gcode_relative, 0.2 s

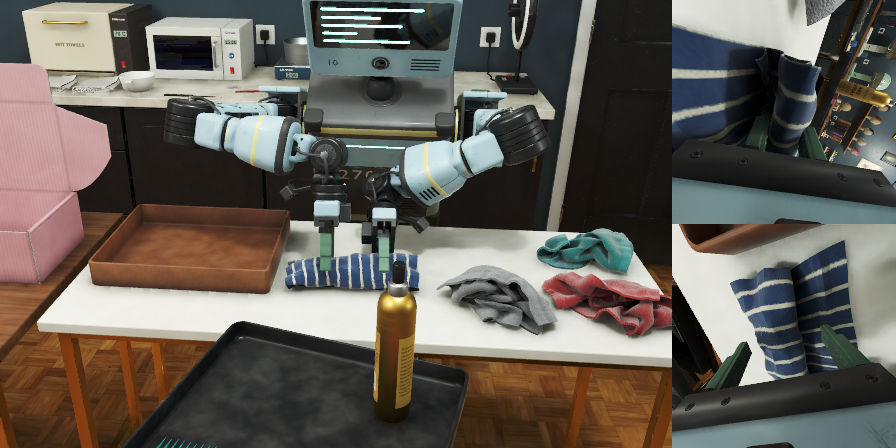R 517 -85 849, 30 2 -95, -95 -4 -31, 92. L 530 28 833, 88 5 -48, 48 2 88, 32. Base. Camera 1674 38 1477, -90 -8 -43, -9 100 1

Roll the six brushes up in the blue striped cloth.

T1 G91 G1 X1.8 Y0.2 Z-1.2 A-0.5 B7.9 C0.4 S95.3
T2 G91 G1 X0.0 Y0.0 Z0.0 A0.0 B0.0 C0.0 S30.5
